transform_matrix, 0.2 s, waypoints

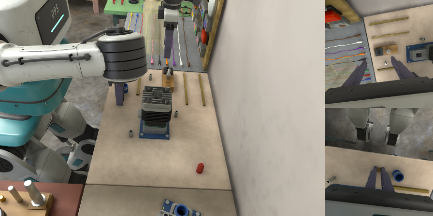R 298 40 12, 0 0 -100, -1 100 0, 15. L 460 220 139, 0 0 -100, 0 -100 0, 86. Base. Camera 417 -621 644, 4 71 -70, 100 2 8
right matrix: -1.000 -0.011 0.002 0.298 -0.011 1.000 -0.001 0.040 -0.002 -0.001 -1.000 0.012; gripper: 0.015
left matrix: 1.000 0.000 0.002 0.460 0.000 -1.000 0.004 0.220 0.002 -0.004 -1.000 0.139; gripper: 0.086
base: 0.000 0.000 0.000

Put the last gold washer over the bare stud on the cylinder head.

right matrix: -1.000 -0.012 0.002 0.298 -0.012 1.000 0.000 0.041 -0.002 0.000 -1.000 0.017; gripper: 0.007
